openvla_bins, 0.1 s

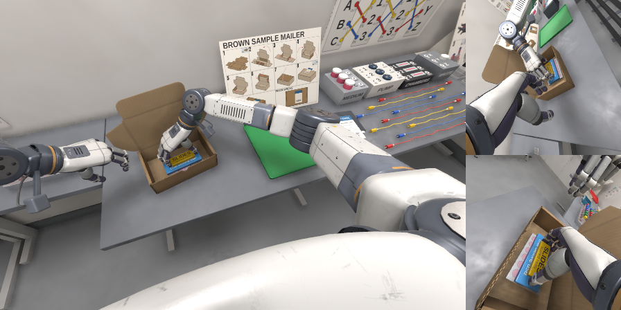R -182 10 687, 0 57 82, -86 41 -29, 82, tips 15 -8 124, 21 89 125, 4 90 125, -13 81 122, -28 82 109. L -327 47 537, -6 43 90, -78 55 -31, 45, tips 15 -17 125, 24 -77 125, 6 -77 125, -10 -40 66, -22 -39 60. Base. Head -19 55. Camera 612, 0 -58 -82

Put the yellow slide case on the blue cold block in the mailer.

128 128 128 128 128 128 181 129 121 126 128 131 128 128 130 128 128 128 128 128 128 128 128 128 128 128 128 128 121 128 128 128 128 128 128 128 128 128 128 128 128 128 128 128 128 128 128 128 128
